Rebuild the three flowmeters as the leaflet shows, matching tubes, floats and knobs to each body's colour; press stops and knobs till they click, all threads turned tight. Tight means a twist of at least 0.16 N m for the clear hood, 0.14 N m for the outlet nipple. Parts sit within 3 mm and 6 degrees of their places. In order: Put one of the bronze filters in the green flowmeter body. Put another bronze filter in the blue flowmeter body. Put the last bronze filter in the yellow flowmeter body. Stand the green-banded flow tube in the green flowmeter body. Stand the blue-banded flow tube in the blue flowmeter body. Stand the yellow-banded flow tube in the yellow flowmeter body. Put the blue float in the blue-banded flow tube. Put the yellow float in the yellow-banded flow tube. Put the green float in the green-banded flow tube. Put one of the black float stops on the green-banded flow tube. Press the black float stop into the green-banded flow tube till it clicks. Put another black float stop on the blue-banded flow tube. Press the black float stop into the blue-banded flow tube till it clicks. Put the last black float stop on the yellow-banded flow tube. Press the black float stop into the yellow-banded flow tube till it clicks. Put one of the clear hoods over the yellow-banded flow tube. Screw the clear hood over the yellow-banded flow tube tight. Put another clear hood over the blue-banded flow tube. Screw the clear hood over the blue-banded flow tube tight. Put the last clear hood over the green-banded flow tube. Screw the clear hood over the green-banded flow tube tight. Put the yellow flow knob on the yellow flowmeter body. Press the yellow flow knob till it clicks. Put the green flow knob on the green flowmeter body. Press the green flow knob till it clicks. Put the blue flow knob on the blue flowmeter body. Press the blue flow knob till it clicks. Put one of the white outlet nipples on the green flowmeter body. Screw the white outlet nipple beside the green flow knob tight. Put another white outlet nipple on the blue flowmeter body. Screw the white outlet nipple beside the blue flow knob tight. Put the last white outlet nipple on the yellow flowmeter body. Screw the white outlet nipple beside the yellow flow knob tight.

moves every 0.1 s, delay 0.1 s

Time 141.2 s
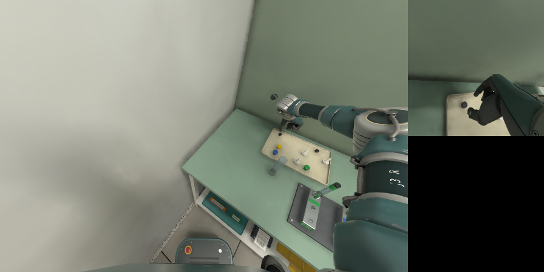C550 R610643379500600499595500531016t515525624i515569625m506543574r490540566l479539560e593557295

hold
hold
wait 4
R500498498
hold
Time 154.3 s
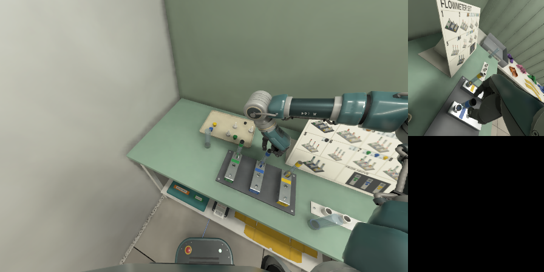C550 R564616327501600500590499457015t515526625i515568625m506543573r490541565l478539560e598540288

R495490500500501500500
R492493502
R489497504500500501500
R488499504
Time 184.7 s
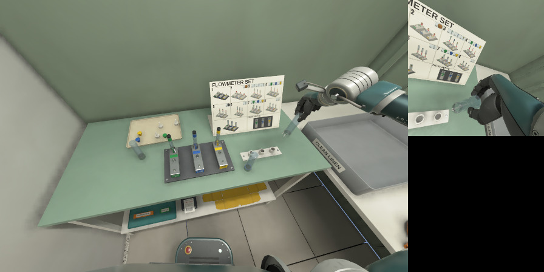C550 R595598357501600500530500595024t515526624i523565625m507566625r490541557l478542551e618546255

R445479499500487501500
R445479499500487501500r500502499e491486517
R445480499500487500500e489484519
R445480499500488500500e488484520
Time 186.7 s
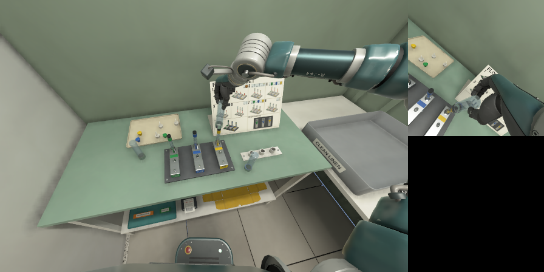C550 R514583358501600499473501596024t515526624i523565625m507566625r490543556l478542551e591527290

hold
hold
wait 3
R499501498501500499500
R499503498
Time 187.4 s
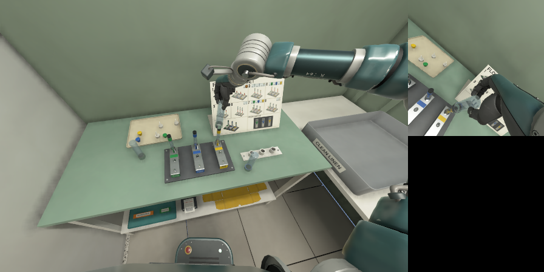C550 R515583358501600499473501596024t515526624i523565625m507566625r490543556l478542551e591527290

R499504498501500499500
R499505498501500499500
R499506498
R498508499
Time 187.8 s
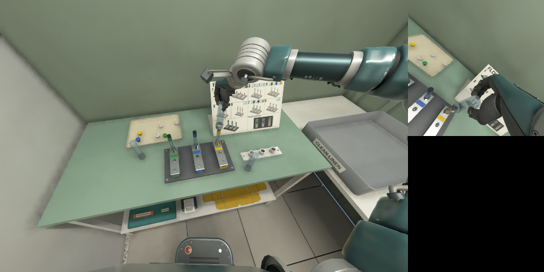C550 R515585358502600501473500596024t515526624i523565625m507566625r490543556l478542551e591528290

R498512499
R498517499
R499524499
R500528499
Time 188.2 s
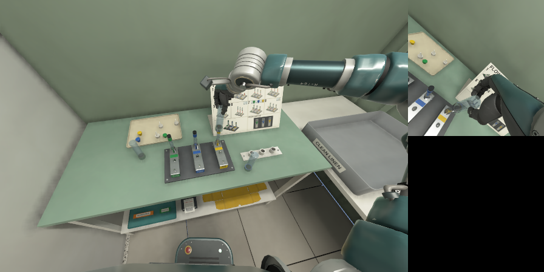C550 R514590358502600501473500596024t515526624i523565625m507566625r490543556l478542551e591530292

R499529498
R499527498
R498524499e498509505
R499519499
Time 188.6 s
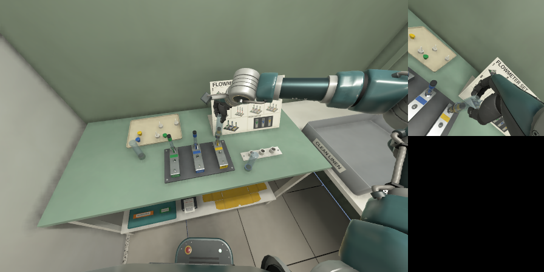C550 R515601358502600501473500596024t515526624i523565625m507566625r490543556l478542551e591535293

R499512499
R499507499t500515496i500494499m499492497
R499503499
hold
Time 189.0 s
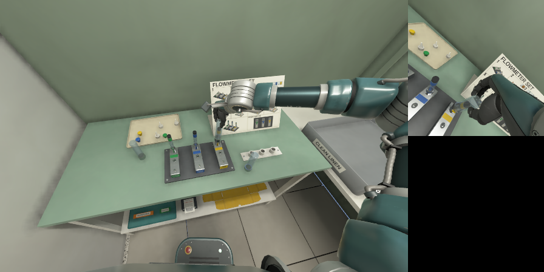C550 R515608358502600501473500596024t515526624i524565625m506566625r490543556l478542551e591538295

hold
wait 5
R498501499
R497502499
R497503498
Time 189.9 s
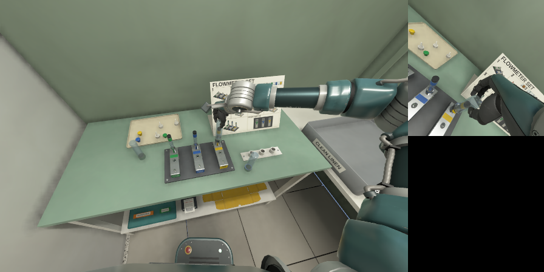C550 R515608358502600501473500596024t515526624i524565625m506566625r490543556l478542551e591538295

R498502499
R499503499
R499504499
R499505498
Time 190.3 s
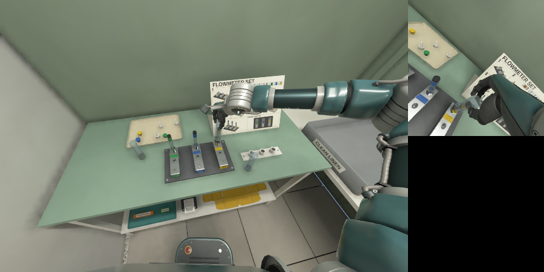C550 R514610358502600501473500596024t515526624i524565625m506566625r490543556l478542551e590538295

R499505499
R499505499
R499505499
R499504499
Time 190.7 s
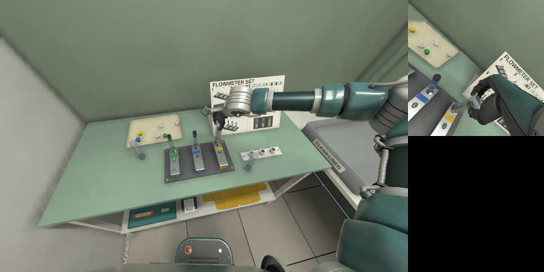C550 R514612358502600501473500596024t515526624i524565625m506566625r490543556l478542551e590540296

R499504499
R499504499
R499505498
R499505499
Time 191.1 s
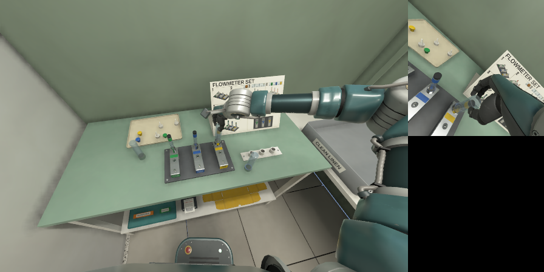C550 R514614358502600501473500596024t515526624i524565625m506566625r490543556l478542551e590541296

hold
R499501499
hold
hold
R499500499500505501500
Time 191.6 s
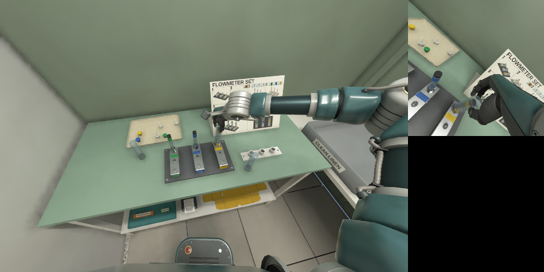C550 R514615358502600501473500596024t514526624i524564625m506566625r490543556l478542551e590542296

R501500498499512502500
R501500498499529501500t503515496i498494498
R500500499500544500500e474500519
R499500499501553499500
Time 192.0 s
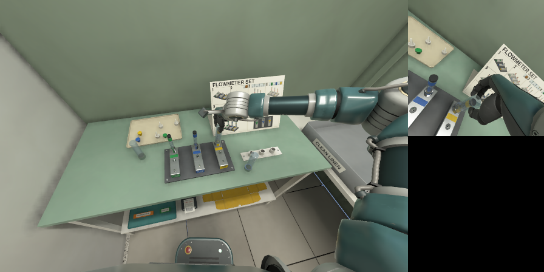C550 R515615358500600499492501600024t514527624i525565625m506566625r490543556l478542551e588542298

R500500498501555500500
R500500498500555500500e456504523
R500500498500555499500
R499500498500555499500e454503518
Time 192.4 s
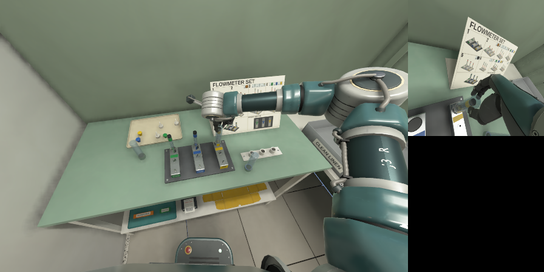C550 R515615358499600500563500578024t516527624i524565625m506566625r490543556l478542551e573543307

R499500498500555499500e454492513
R499500498500554499500t500513497i499492498e455486509
R499499498500554500500
R499499498500554500500e472511507
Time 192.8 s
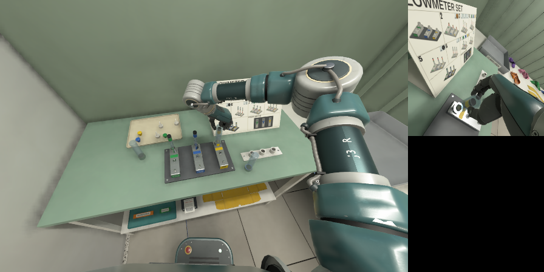C550 R515616357500600500599499511024t516527624i524565625m506566625r490543556l478542551e555540313

R499499498500554500500
R498499498500554500500
R498499498500554500500
R499499498500554500500
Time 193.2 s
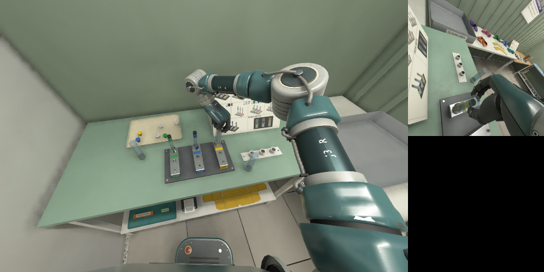C550 R515616357501600500579500438024t516526624i524565625m506566625r490543556l478542551e547546315

R498499498501554500500
R498499498501554500500
R498499498501554500500
R499499498501555500500t499515496i498493498
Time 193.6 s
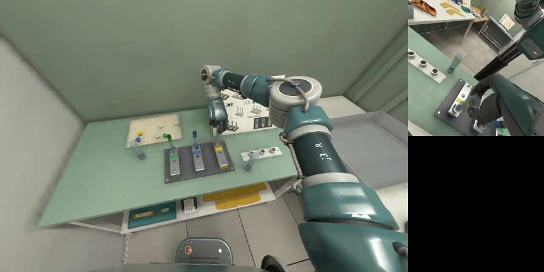C550 R515616357501600500513500401024t516526624i524565625m506566625r490543556l478542551e550552315

R499499498501555501500
R498499498500554501500
R498499499500554501500
R498499499500554500500
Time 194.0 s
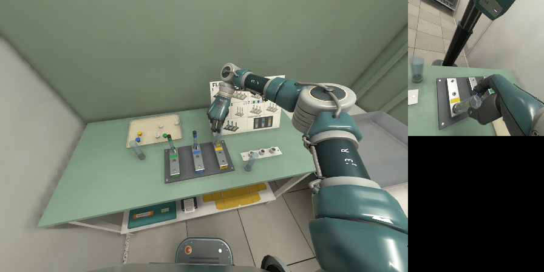C550 R515616357501600500440501420024t515526624i524565625m506566625r490543556l478542551e566554311

R498499499501552500500t500511498i499495499m500494498
R498499499501541501500t500504499i500498499m500498499
R498498499500528501500t501500500i500501500m500501500
R498499499500520500500t501499500i500502500
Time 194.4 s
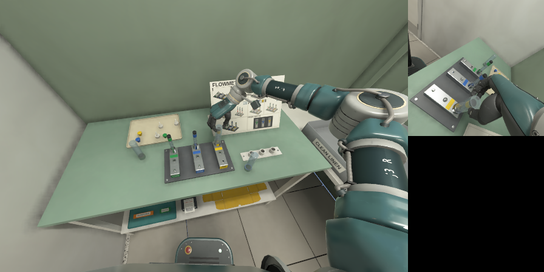C550 R515616357501600500403501477025t514525624i524564625m506566625r490543556l478542551e584551302

R498499499500518500500t501499500i500503500m500502500
R499500498501518500500t501499500i500503500m500503500
R500499498500516500500t501496499i500507500m500506500r500499501l500499501
R500499498500510500500t502495499m500506500r500499502l500500503
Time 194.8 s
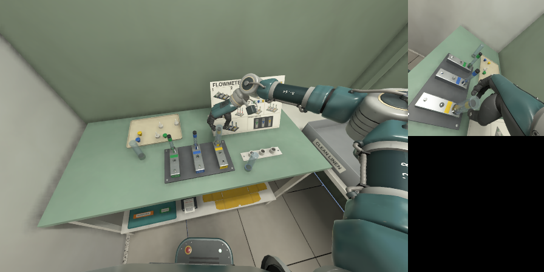C550 R515616357501600500400501505031t514522625i524568625m506568625r490543556l478542551e589549298

Rt501497500i500505500r500498506l500499503
R499500499501501500500r500499504l501497504
Rt500501500r500499506l501498505
R499500499500500500500t500501500r500499505
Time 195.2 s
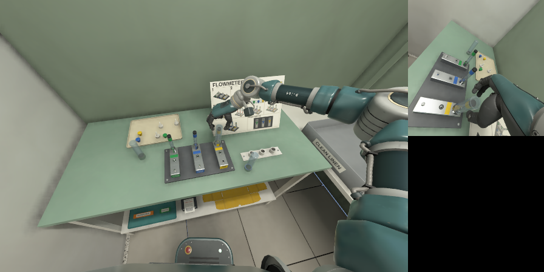C550 R515616357500600500401500514041t515518624i524574625m506574625r490541560l478540555e590548297

Rm501500500l500501503
Rl500500502
Rr500500501
hold
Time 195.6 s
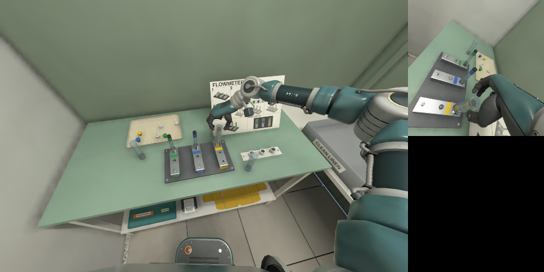C550 R515616357500600500401500514040t515519624i524574625m507574625r490540566l478539560e590548297

R500500498
hold
hold
R499500499
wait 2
R499499499500478499500
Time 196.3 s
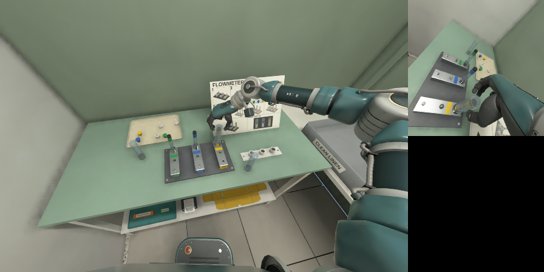C550 R515616357500600500401500514040t515519624i524574625m507574625r490540566l478539560e591548297

R499499499500456499500
R498500500500445500500
R498500500499444501500
R498499499499444500500
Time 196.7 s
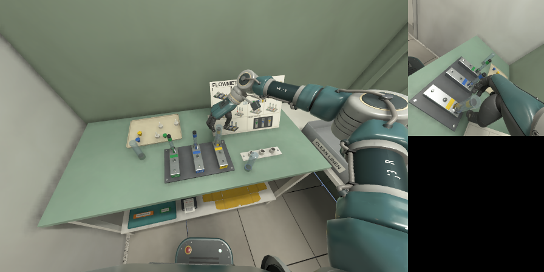C550 R515616358501600500406501466040t515519624i524574625m507574625r490540566l478539560e582553304

R498499498500444500500
R498499498500444499500
R499499498499444499500
R499499498499444499500e455495509
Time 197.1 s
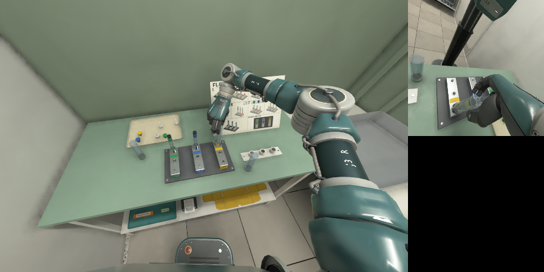C550 R515616357500600501457501410040t515519624i524574625m507574625r490540566l478539560e562555312

R499499498500444499500
R499499499500444499500e473485502
R499499499500444499500e480480501
R500499499500444498500
